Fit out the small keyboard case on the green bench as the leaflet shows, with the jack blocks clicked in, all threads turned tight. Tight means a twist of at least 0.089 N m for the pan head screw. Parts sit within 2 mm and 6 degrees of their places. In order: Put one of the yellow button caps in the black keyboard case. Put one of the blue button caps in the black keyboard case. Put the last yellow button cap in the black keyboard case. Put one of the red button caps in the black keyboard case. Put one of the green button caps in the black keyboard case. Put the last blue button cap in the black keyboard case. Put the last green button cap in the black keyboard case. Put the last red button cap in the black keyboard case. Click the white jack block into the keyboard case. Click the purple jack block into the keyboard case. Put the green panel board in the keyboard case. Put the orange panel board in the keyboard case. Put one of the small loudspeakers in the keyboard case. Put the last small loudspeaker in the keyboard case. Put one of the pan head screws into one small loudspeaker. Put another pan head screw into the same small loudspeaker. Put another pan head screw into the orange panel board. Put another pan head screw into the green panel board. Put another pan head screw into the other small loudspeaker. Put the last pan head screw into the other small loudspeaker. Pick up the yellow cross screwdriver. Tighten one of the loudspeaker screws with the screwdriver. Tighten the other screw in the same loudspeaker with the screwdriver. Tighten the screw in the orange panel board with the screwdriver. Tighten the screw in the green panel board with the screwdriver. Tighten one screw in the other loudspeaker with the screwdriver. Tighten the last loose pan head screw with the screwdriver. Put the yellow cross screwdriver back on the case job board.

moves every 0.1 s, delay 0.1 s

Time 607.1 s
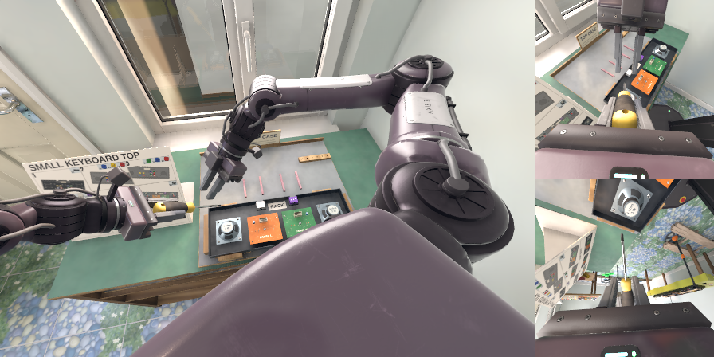C555 R454622318446571455564500423025e566559339 L441619307554572544563500422031e377571207 E461555

R491512491
R489514490
R490514490
R492511491
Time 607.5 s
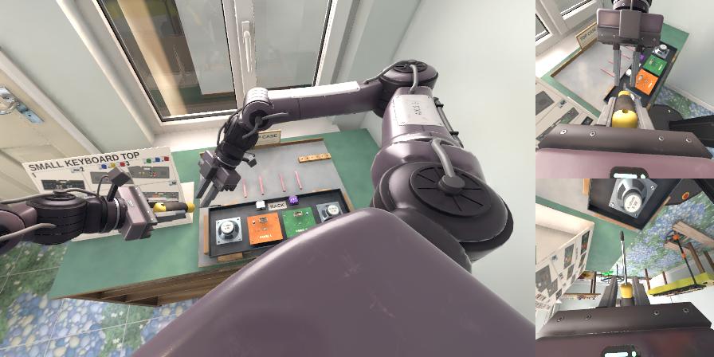C555 R449628314446570455564499423025e561562340 L441620307554572544563500422031e377571207 E461555

R495507494
R497504496500501500475
hold
hold
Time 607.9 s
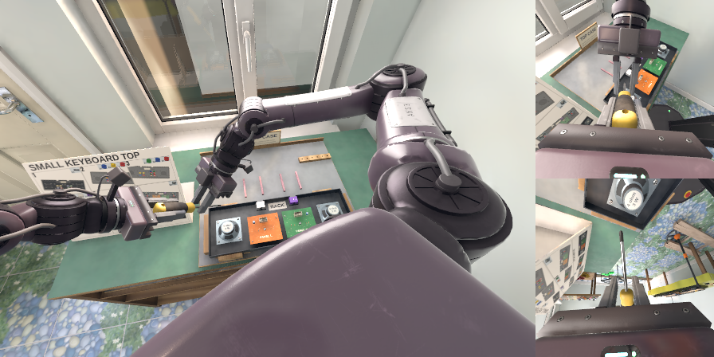C555 R448631313445570455563499422025e560563341 L441619307554572544563500422031e377571207 E461555

hold
R500499499
hold
hold
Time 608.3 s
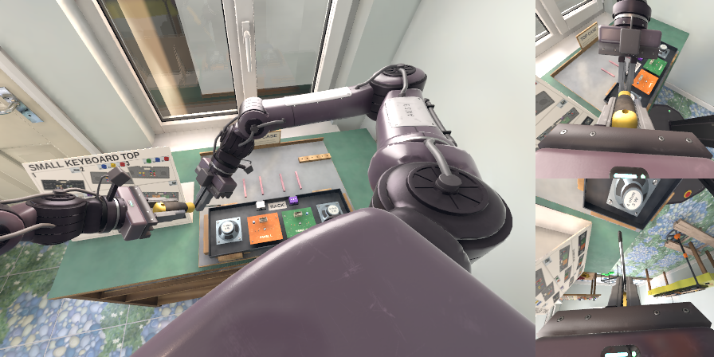C555 R448631313445570455563499422005e560563341 L441619307554572544563500422031e377571207 E461555

L501499498500500499500
hold
hold
R500499499500500500500 L501499499500500500523
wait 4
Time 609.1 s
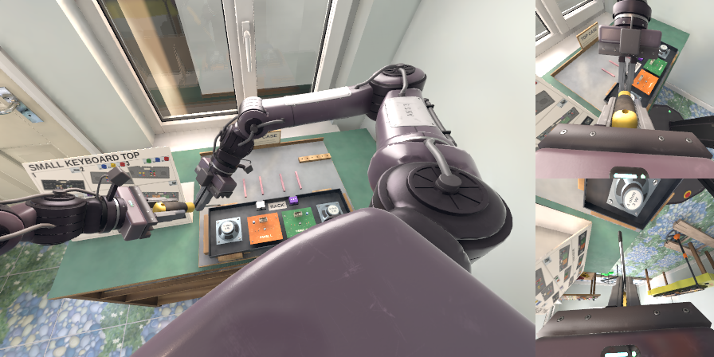C555 R448631313445570455563499423005e559563341 L441619307554572544563500423037e377571207 E461555

hold
hold
hold
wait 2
L497495496
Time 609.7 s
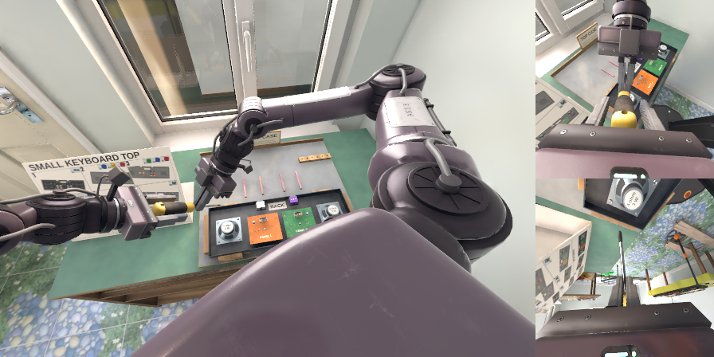C555 R448631313445571455563499423005e559563341 L441619307554572544563499422054e377571207 E461555

L492489492
L487482488
R501500500501499500500 L483476484
R505502505504497501500 L482475484
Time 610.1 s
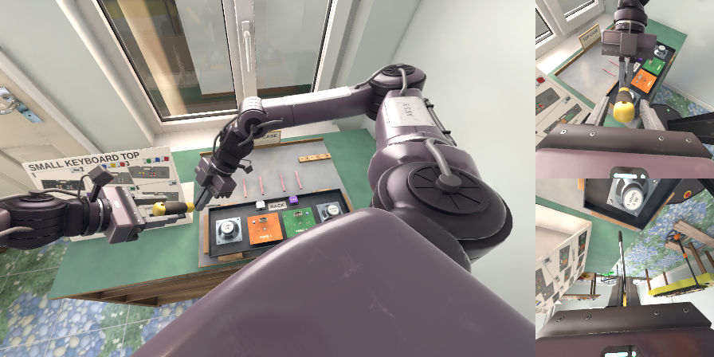C555 R448631313446571455564500423005e559563341 L436612303554572544563500423054e376567200 E461555

R510505511508493502500 L483478485
R517509521514487504500 L486485487498500503500
R523513530519481505500 L486491487495500506500
R528516536522477505500 L482496482490500512500
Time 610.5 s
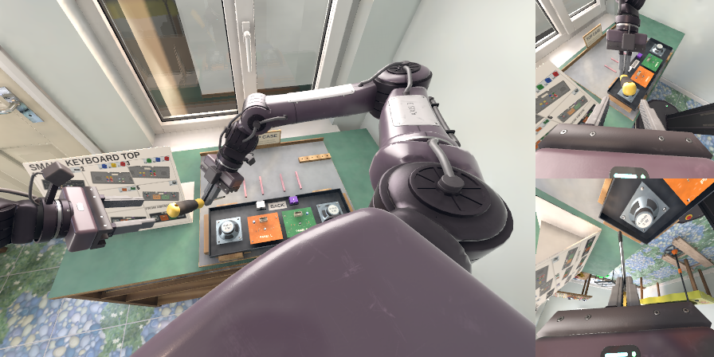C555 R454635322450577460577517438005e562561341 L429605297551575542563500423054e375562196 E461555

R530518538523475504500 L476499477485500517500e498474516
R531518539523473504500 L474499475484501519500e499465518
R531517540523472503500 L474498476485500519500e501463517
R531517539522471502500 L478498479487500517500e503467517
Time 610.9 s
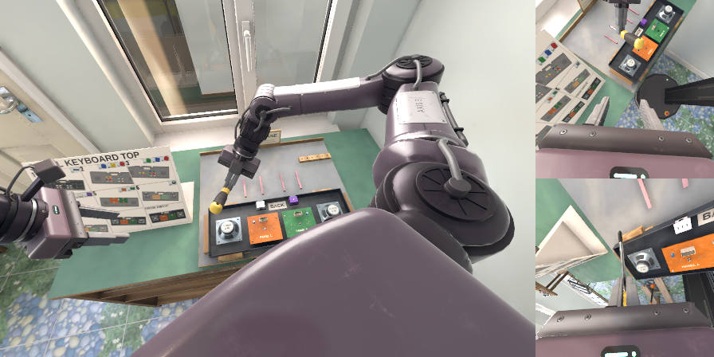C555 R468643339460586470591537482005e564558340 L417605287529593523563499423054e375549201 E461555

R530517539521471501500 L483498483489500513500e504468513
R530518539519470500500 L488499487492500509500e505473509
R530517539519469500500 L492498491495500506500e504482506
R530517539518469499500 L496499495e502492504
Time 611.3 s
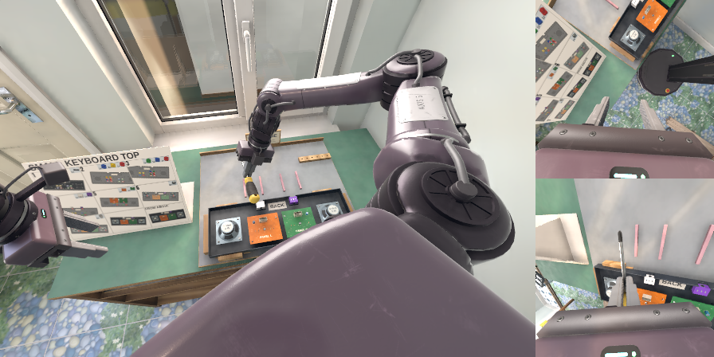C555 R479650355469593479589536529005e564556340 L412604282515598512563499423054e376539204 E461555

R530517538517469498500 Le501497503
R530517538516468496500
R530517539515468495500
R530517539514467495500e485498506
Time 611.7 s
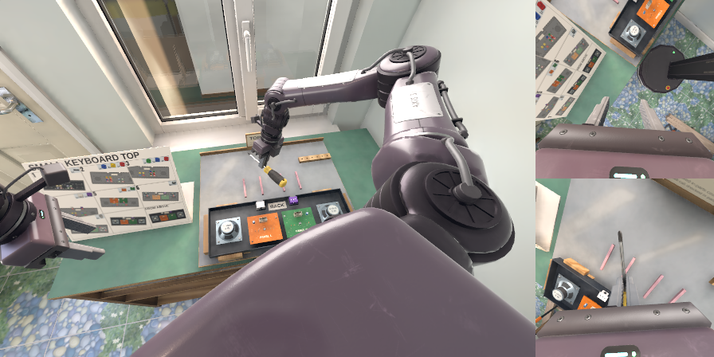C555 R494659375482598492560517578005e560555341 L411604281514598511563499423054e377537205 E461555

R530518538514467494500
R530518539513467493500
R530518538511468492500e482510505
R527517535509470491500e482515503
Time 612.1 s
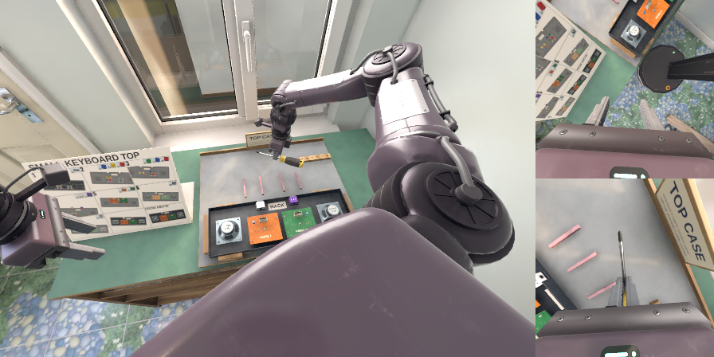C555 R508668393493600504515497599005e554557343 L411604281514598511563499423054e377537204 E461555

R524516530508473491500e483515502
R519514524506479493500e484515502
R514514517504485495500e486515500
R507517508503492497500
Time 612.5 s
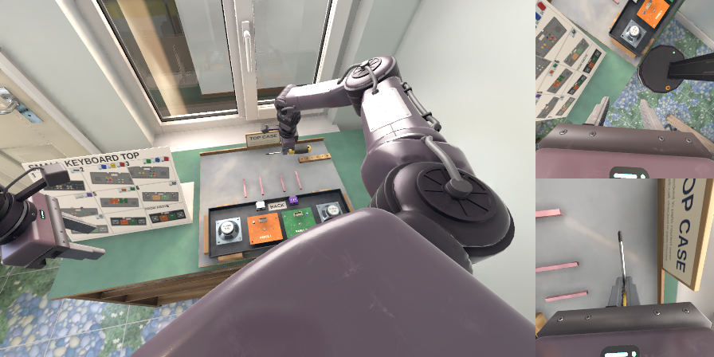C555 R517676404501599512482489598005e549563343 L411604281514598511563499423054e377537204 E461555

R502520501501497499500
R500516498
R500510498
R500504498
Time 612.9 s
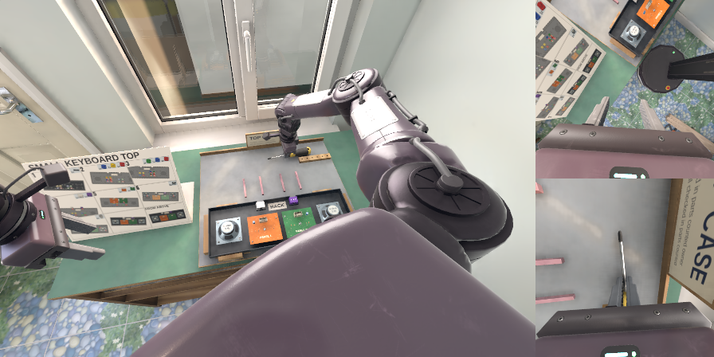C555 R517683405502599513479488597005e545568343 L411604281514598511563499423054e377537204 E461555

R500501498
hold
hold
hold
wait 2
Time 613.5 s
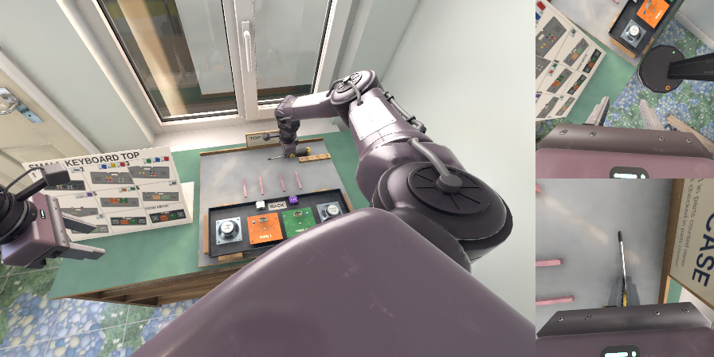C555 R517683405502599513479488597005e545568343 L411604281514598511563499423054e377537205 E461555

hold
R500501498500500500513
L500500500
hold
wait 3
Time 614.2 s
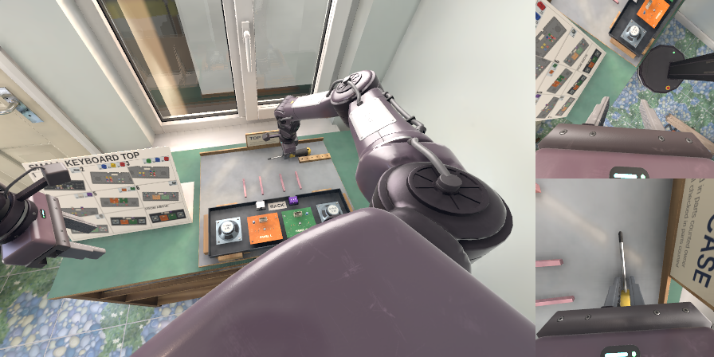C555 R517683405502599513479488597018e545568343 L411605282514598511563499423054e377537205 E461555

R501495498
R501490498
R501481498
R500472498
